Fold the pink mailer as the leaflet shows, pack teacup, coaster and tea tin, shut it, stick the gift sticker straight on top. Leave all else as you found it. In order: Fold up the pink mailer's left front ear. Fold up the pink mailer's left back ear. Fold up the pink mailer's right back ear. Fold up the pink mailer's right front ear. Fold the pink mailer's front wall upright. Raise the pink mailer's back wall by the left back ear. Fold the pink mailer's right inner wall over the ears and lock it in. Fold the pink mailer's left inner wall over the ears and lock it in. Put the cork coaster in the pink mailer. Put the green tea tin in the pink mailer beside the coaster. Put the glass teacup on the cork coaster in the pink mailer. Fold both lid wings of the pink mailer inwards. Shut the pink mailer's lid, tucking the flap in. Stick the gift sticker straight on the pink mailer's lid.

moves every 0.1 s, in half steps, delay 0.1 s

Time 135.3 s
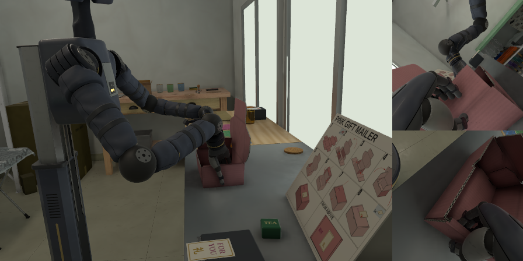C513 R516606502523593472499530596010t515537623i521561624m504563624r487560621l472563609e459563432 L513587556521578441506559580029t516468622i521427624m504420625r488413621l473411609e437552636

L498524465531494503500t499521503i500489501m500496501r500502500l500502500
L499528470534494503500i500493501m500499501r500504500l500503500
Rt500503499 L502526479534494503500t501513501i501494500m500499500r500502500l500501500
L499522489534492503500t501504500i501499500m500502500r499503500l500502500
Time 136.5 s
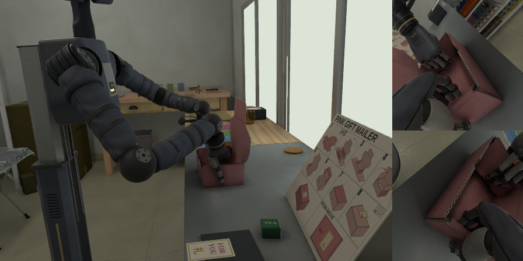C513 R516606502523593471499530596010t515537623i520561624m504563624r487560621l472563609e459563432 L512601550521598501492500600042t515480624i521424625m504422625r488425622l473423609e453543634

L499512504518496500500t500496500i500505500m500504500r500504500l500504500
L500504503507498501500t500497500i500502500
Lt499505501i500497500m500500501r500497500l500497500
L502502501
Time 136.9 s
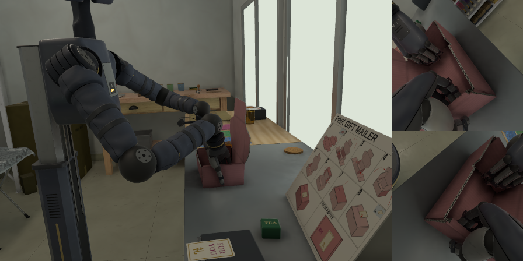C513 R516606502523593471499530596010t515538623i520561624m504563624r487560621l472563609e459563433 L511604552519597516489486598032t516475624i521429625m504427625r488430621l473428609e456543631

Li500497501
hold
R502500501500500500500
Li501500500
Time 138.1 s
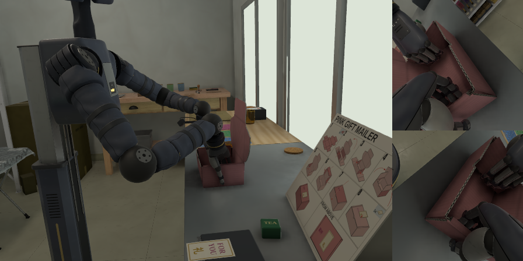C513 R516606502523593471499530595008t515540623i521562624m504563624r487561621l472563609e459563433 L512604552519597516489486598041t515481624i522424626m504425625r488426622l472423609e456543631

Rt501509497i500495499 L503500500m501500500
Rt501510497 Li499504499
Lt500498500i499501500m500502500r500502500l500502500
Rt501512496i500494498m500497499r500498499 Lt500495499i499502500m500501500r500504500l500505500
L502502501497500500500t501493499i500504500m500501500r500504500l500504500
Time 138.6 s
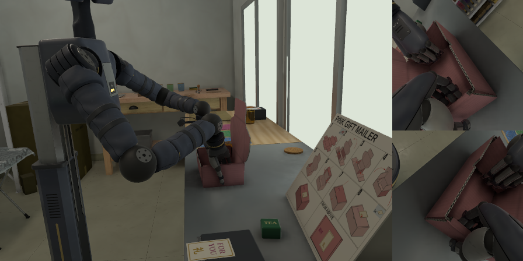C513 R516606502523593471499530595007t515540623i521561624m504562624r488561621l472562609e459563433 L512603552520597516489486598040t515480624i521425625m504426625r488426622l472424609e456543631

Rt502513495i500493498m500496499 L502502504t501494499m500502500r500503500l500503500
Rt502514495i500492498 L502502504497502500500t500495500r500502500l500502500
Rt502515494m501495498 L500502503496502499500i500504500m500502500r500502500
Rt502516493i500491497 L502502504496500499500t500496499i500505499m500503499r500502500l500502500
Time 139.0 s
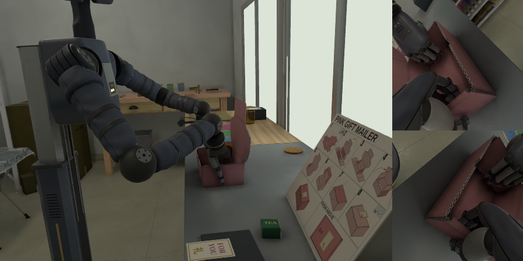C513 R516606502523593471499530595006t515540623i521561624m504562624r488561620l472562609e459563433 L512604552520597514490488599032t516474623i521426626m504427625r488430621l472429609e455543632

L502502504496500502500t500494499i500507499m500504499r500503500l500502500
Rt502518492i499490496m500494498r500497499 L502502504496500502500t501494499i500507499l500502500
L502500504496500499500t501493499i499507499m500504500
Rt503519492i499489496 L500500506496502499500t501492498i499508498m500504499r500503499l500502500
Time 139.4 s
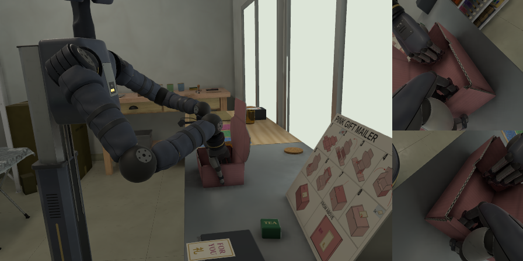C513 R516606502523593471499530596006t515541623i521561623m504562624r488561620l472562609e459563433 L512604553520597511490491599027t515471623i521428625m504429625r487432622l472431609e454543633

Rt503520491i500488496 Lt501491498i499509498m500505499
L502500504496500499500t501491498i500510498m500506499
L502498504494500500500t501491498r500503499
L502498507494500500500t501490497i500511498m500506498l500501500
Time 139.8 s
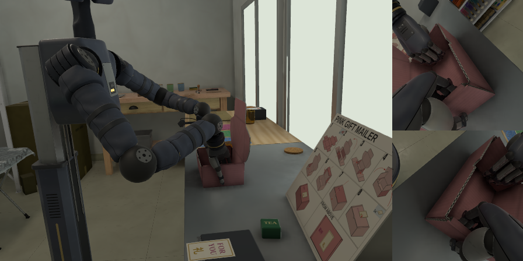C513 R516606502523593471499530596005t515541623i521561623m504562624r488561620l472562609e459563433 L512604553520598508491494599023t515468623i521430625m504430625r487432622l472433609e452543634

Lt501488497i499512498m500508498r500504499l500502500
Lt501488496i499513497m500508497
Lt501487496m500509497r501504499l501502500
Lt502486495i500514496r501504499
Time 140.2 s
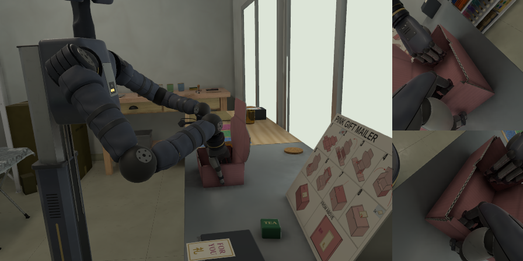C513 R516606502523593471499530596005t515541623i521561623m504562624r488561620l472562609e459563433 L512604554520598505491497600020t515466623i521431626m504431626r487433621l472434609e452543634

Rm500493498 Lt502485495m501509497l500501500
Rt503519492m500493497 Lt502484495i500515496m501509497r500504499
hold
Lt502482494i499516496m500510497r500505499l500501500
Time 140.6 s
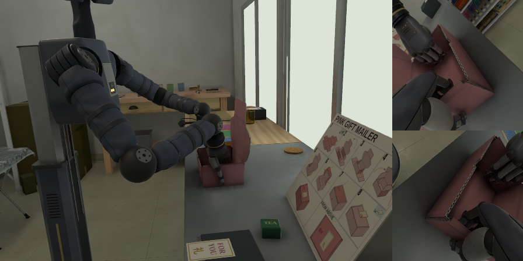C513 R516606502523593471499530596005t515541623i521561623m504562624r488561620l472562609e459563433 L512604554520598505491496600018t515465622i521432626m504432626r488434621l472436609e452543635

Lt502481493i499516495m500511496
Lt503480493i499517495
Lt503479492i499518495m500511496r501506498l500501500
Lt503478491i499518494m500512496
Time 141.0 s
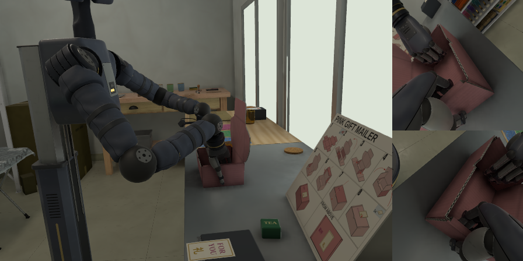C513 R516606502523593472499530596005t515541623i521561623m504561624r488561620l472562609e459563433 L512604554520598505491496600017t515465623i522432626m504433626r487434622l472437609e452543635

hold
hold
hold
L500498503493502499500
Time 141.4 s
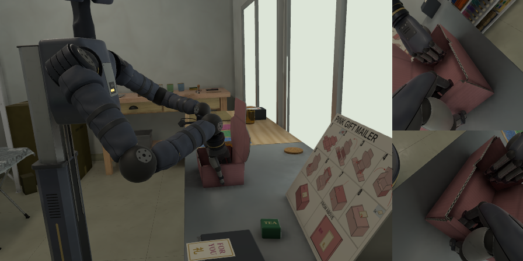C513 R516606502523593472499529596005t515541623i521561623m504561624r488561620l472562609e459563433 L512604554520598505491496600016t515464623i521433626m503433626r488435621l472437609e452543635

L500498506484504497500
L500498506481504497500
L500496506483504499500t503478491i499519493m501512494l501502499
L502496504487502500500
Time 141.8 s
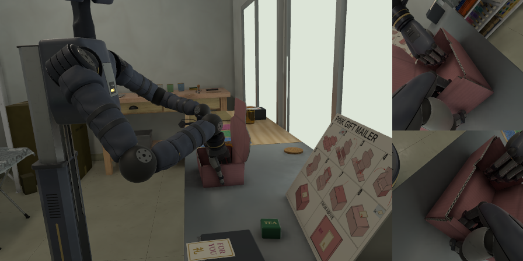C513 R516606502523593472499529596005t515541623i521561623m504561624r488561620l472562609e459563433 L512604555521598497494505600015t515463622i521433626m503433626r488435622l472437609e449543636

R498510496
Lt503480492r500506498l500502500
hold
L502496501500498500500
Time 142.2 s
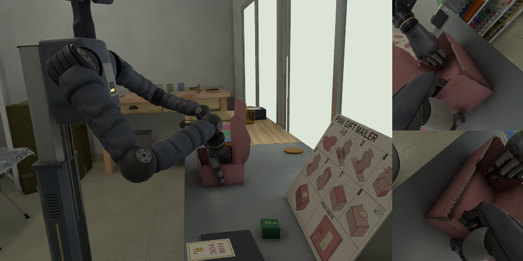C513 R516606502523593472499529596005t515541623i521561623m504562624r488561620l472562609e459563433 L512604555521597492495510599014t516463622i522433626m504434626r488435622l472437609e448543637

Rt503518493i500487495m501492497r500497499 L501498498508498499500
L503498497516496500500
L501498496520494501500
L501500496520494501500
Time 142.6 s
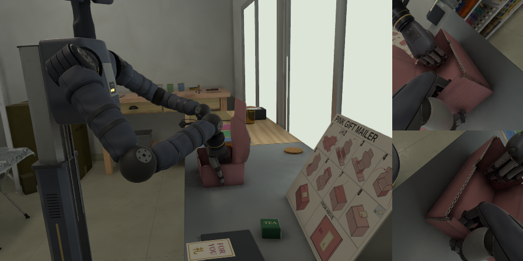C513 R516606502523593472499529596005t515541623i521561623m505561624r488561620l472562609e459563433 L512604555521598499494503600014t516463622i522434626m504434626r488435621l472438609e450543636

L503500497521494500500
L503500497523494501500
L503502497523494501500
L503502497520496501500t503478491i499516495
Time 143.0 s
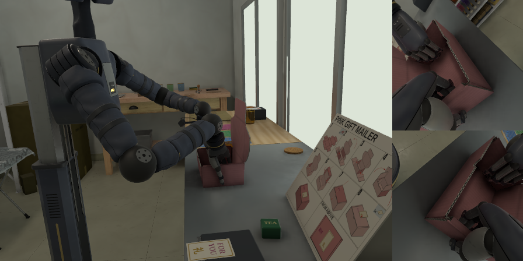C513 R516606502523593472499529596005t516541623i522561623m505561624r488561620l472562609e459563433 L512604554519597516490486598014t516464623i522435625m504435625r488437621l472439609e455543632

L503502500513498500500
hold
hold
L503500500497500500500t502482494i499511497m500507498r500501500
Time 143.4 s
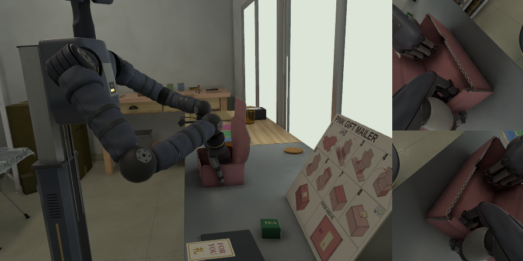C513 R516606502523593472499529596005t516541623i522561623m505561624r488561620l472562609e459563433 L512604554519595525488477597014t516465623i522436625m504436624r488438621l472439609e458543629

L504498498494500500500t501494498i500504499m500502499
L503498497493502499500t500501500i500499500m500499500r500499500l500499500
L501496496493502499500t500501500i500498500m500498500r500498500l500498500
Lt500502500i500497500m500497500r500497500l500496500
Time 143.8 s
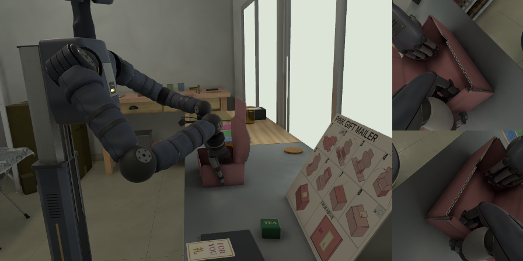C513 R516606502523593471499530596005t516541623i522560623m505561624r488560620l472562609e459563433 L512604554519596521489480597017t516467624i522435625m504435624r488437621l472439609e457543630

L501500498497500500500t500500499
L501500498
hold
R500500500500500500500
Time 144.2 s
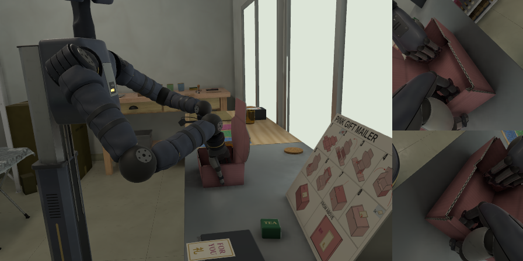C513 R516606502523593471499530596005t516541623i522560623m505561624r488560620l472562609e459563433 L513604553519596519490483598024t516470624i522431625m504432625r488434621l473435609e457543631

Lt500498499
hold
Lt500497499
R500500500500500500500 Li500501499
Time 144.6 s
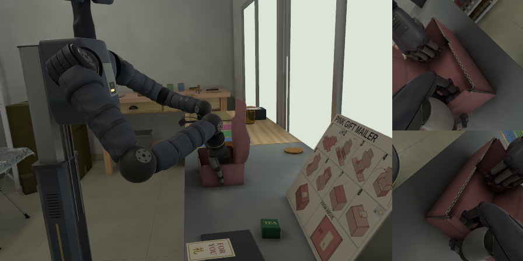C513 R516606502523593472499529596005t516540623i522560623m505561624r488560620l472562609e459563432 L513604553519596519490483598024t516471623i522431625m504432624r488434621l473435609e457543631

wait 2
Rt501520492i498485495m500491496r501497499l500499500 Lt500496499
hold
R500504500 L502502501493502505500t500501501i499498501m500499501r500501501l500498500
R500508497496502499500t502519492i500487494m500492496 L506504502481502513500t500497500i499501500m500501500
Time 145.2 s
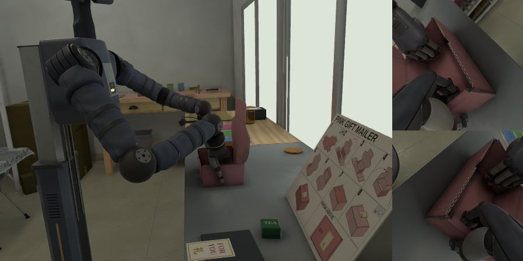C513 R516606502523593473498528596005t515540623i520560624m505560624r488560620l472561609e459563432 L513604553519596519490483598023t516470623i522431624m504432624r488434621l473435609e457543631

R500508497493502499500t501509497i500494498m500496499r500499500 L512504505475502518500t500494499i499503500
Rt501500500i500501500m500501500r500501500 L515506507473504519500t500494499i500502500r500501500
Rt500498500i500501500m500501500r500502500l500502500 L513506503478502513500t500496499i500501500m500501500l500501500
Rt500501500i500499500m500500499r500500499l500501500 Lt499499500
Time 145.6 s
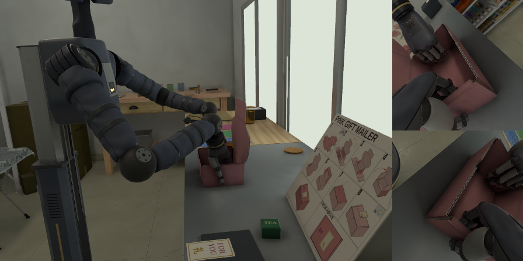C513 R516606502523593471499530595007t515539623i520561624m504561624r488560621l472561609e459563433 L514604553508600502493499600022t516469623i521432625m504432625r488434622l473433609e456543631

R500506497t500499500i500501500m500501500r500501500l500502500 L506504500t498500500i500499500
Rt500498500i500503501m500503500r500503500l500504500 Lt498501500
Rt500497500i500504501m500504500r500504500 Li500498500m500499500
Rt501497500i500505501m500502500r500501500 Lt499501500
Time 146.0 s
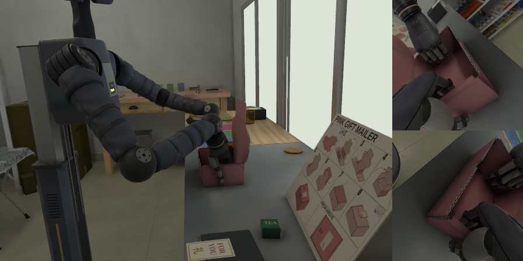C513 R516606502523593471499530595011t515537624i520562624m504564624r488562620l472564609e459563433 L515605553506600497493503600023t516471624i521432625m504433625r488435622l473434609e455544631

Rm500498500
Ri500505501m500497500r500498500 L502502501499500502500
R501504498t500490500i500512502m500502501r500504501l500505500 Li500501500r500497500l500495500
Rt500488500i501515502m500504501 Lt500499500m500501500
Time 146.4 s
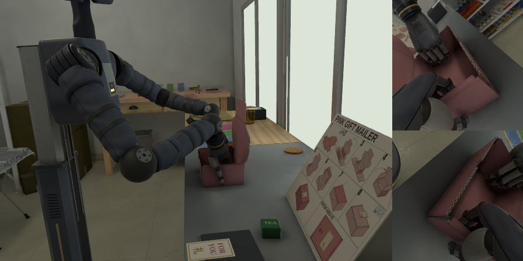C513 R516606502523593470499531595014t516534624i520563623m504564624r488563620l472566609e459563433 L515605553506600497493504600025t516472624i521430625m504432625r488435622l473434609e455544630

Ri501516502r499505501
Rt499498500i501517502m500502500l501501500 Lt500497500r500501500l500504500
R499480502i501517502 Lt500498500r500501500
R499438502i501518502 Lt500499500
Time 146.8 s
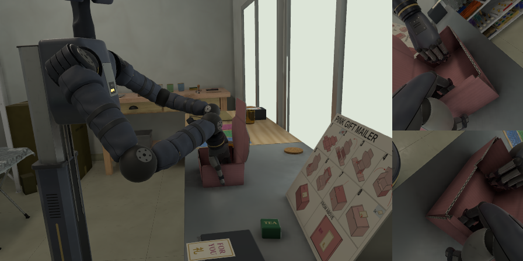C513 R516606501523593470499531595029t515523624i521567624m504568625r488568621l472571609e460563433 L515605553505600497493504600024t516471624i521431625m504432625r488432622l473430609e455544630

R500412503t500501501i501503501 Li500499500
R497410503503502500500t500499500i500493500m500501500r500501500l500501500 Lt499500500
R494432508508508499500t500499500i499491499 Lt499501500
R491460514516516500500t501500500i499499499m500502500r500502500l500502500 Lm500500501
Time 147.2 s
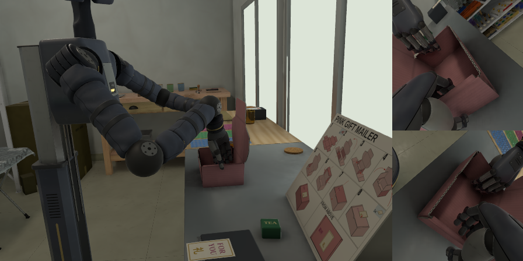C513 R516589502523593471500530595034t515525624i522580626m504568625r487569621l473571609e464558432 L515605553505600497493504600024t516471624i521431625m504432625r488432622l473434609e455544631

R486480520521520500500t501505499i500501500m499500500 Lt500501500
R483492523525522498500t500498500i500496500m500502500r500502500l500502500
R484496526525524498500
R485496524525524498500t499495501i500496500m500503501r500502500l500502500 Lt500503500i500501500m500500499r500499500l500495500
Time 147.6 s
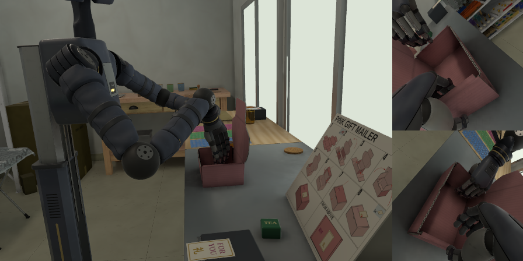C513 R513583507520596482514515598032t516526624i521576625m504570625r487571621l473573609e460561431 L515605553505600497493504600026t515472624i521430625m504432626r488432622l473434609e455544630

R482496524525524498500m500502500
R482498524525524498500t500498500i500501500
R482498524525524498500m500501500r500501500l500501500
R482498524525522498500
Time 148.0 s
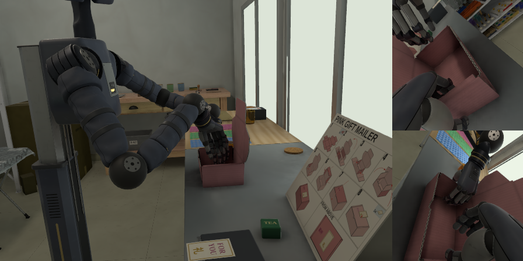C513 R509583512520598498532496595036t515521625i521572625m504572625r487573621l473575609e452567431 L515605553505600497493504600028t515475624i521431625m504431625r488432622l473429609e455544630

R482496524525524498500t500499500i500501500m500502500r500502500l500502500
R482498524524524497500m500501500r500501500l500501500 L500500500m500501500
R482498524524524497500t500498500i500502500m500502500r500502500l500502500
R481498526525522498500
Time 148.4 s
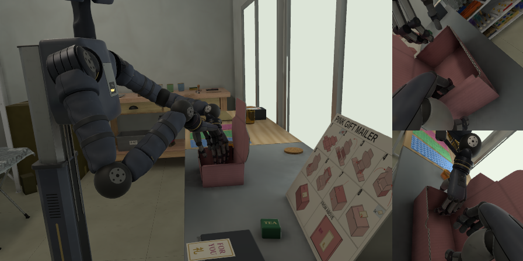C513 R505582518522597513549477584039t515520624i521574625m504574625r487575621l472576609e441573434 L515605553505600497493504600029t515475624i521431625m504431625r488431622l473429609e455544630

R487498518520516498500
hold
R499500502 Lm500501500
hold
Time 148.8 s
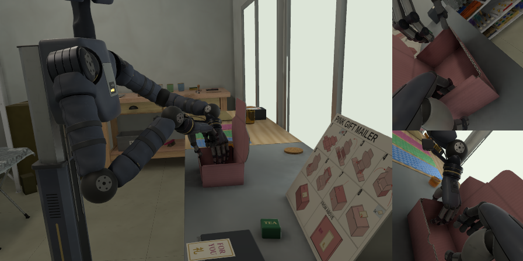C513 R503581522525594523558466574041t515519624i521575625m504575625r487576621l472578609e431578437 L515605553505600497493504600029t515475624i521431625m504431625r488431622l473429609e455544630

hold
R500500500
hold
R498500499 L499500502
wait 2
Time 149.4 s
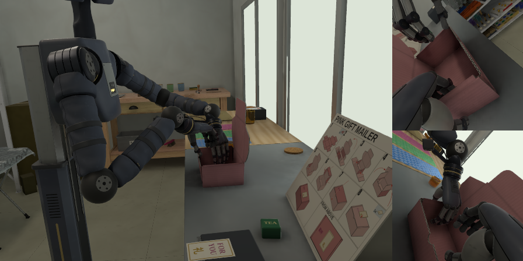C513 R502581522525594523558466574042t515519624i521575625m504575625r487576621l472578609e431578437 L515605553505600497493504600028t515475624i521431625m504431625r488431622l473429609e455544631

R500500500
Rt506502501i500505500m500501500 Lm500501500
Rt532518497i501523498m500512502r500506501l500501500
Rt550540484i503544490m500543499r499526500l496511498
Rt545557467i505551480m500563487r497546493l493524493
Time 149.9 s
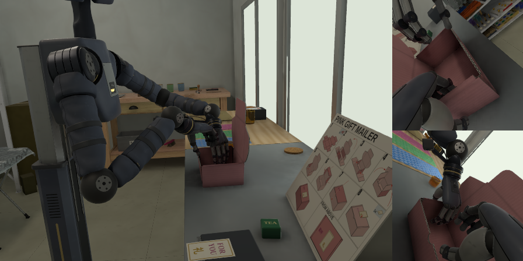C513 R502581522525594523558466574044t537528624i522591625m504584627r487580622l472579609e431578437 L515605553505600497493504600028t515475624i521431625m504431625r488431622l473429609e455544631

Rt515563456i504540477m500558476r496555479l490534484
Rt491547465i503523482m501528484r497540478l492530481
Rt489523482i501508492m501510491r499511492l496517487
Ri499497503r500501498l499507493
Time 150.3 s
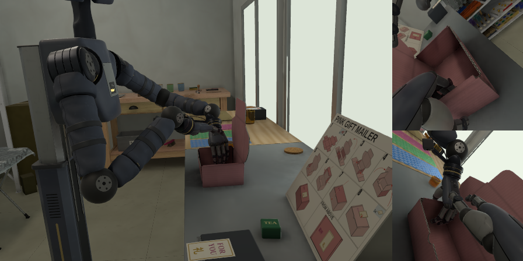C513 R502581522525594523558466574031t564598578i526640600m504647608r483641603l461616592e431578437 L515605553505600497493504600028t515475624i521431625m504431625r488431622l473429609e455544631

Rt499492506i493476520m499477514r500489508l499501499 Lm500502500
Rt491478513i491443528m499430516r502452516l502477513
Rt480465512i493418518m501403482r505412493l511436508
Rt468458500i497435505m502427453r506419456l516425478 Lm500501500
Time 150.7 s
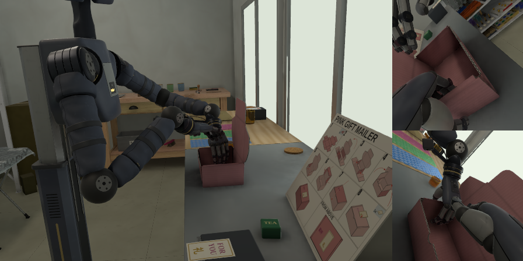C513 R502581522525594523558466574000t555586587i518600626m503596625r484604620l463604599e431578437 L515605553505600497493504600028t515475624i521431625m504432626r488431622l473429609e455544631

Rt472466493m502469458r506458448l511450458
Rt482481493l508484469
Rt491491497i501497499m501499494r500499491
R500500500500502500500t496498497m500500496r500500497l501500495
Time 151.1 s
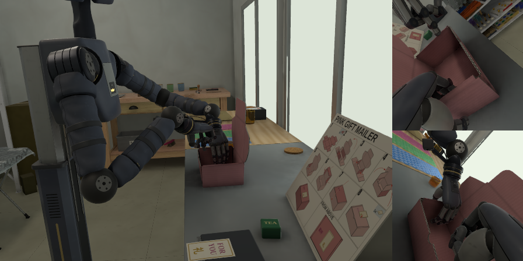C513 R502581522525594523558466574000t525546584i517550625m506544578r490540568l478539564e431578437 L515605553505600497493504600028t515475624i521431625m504432626r488431622l473429609e455544631

R499500520503510497500m500500497 Lm500501499
R496502549505520494500t499500498
R493502567508528491500e458530590
R493502573508530488500e464522582
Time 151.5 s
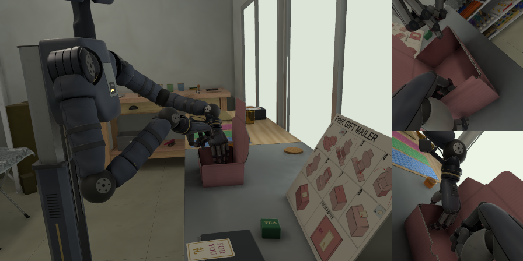C513 R502582529530592523564462567000t522544582i518547624m506544574r490540566l478539560e428581444 L515605553505600497493504600028t515475624i521431625m504432625r488431622l473429609e455544631

R493502573506532490500t499501498e476512572
R493504570508532491500e482506568
R497510568508526491500e491504560 Lm501500500
R500520568505522491500e499500554
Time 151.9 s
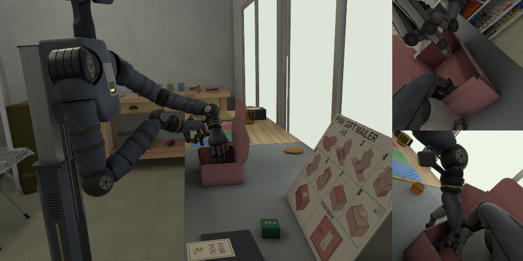C513 R501583547543588520575453546000t521544580i518546624m506544574r490540566l478539560e421584464 L515605553505600497493504600028t515475624i521431625m504432625r488431622l473429609e455544631

R501518551504514493500e498498543
R500508521 L500500500
Lm499501500
hold
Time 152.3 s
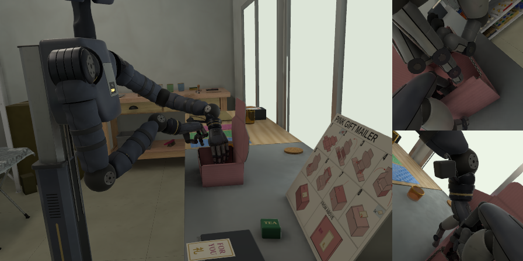C513 R501585554547586518577450540000t521544580i518546624m506544574r490540566l478539560e421584470 L515605554505600497493504600028t515475624i521431625m505431625r488431622l473429609e455544631

hold
hold
R501502508
R500504516
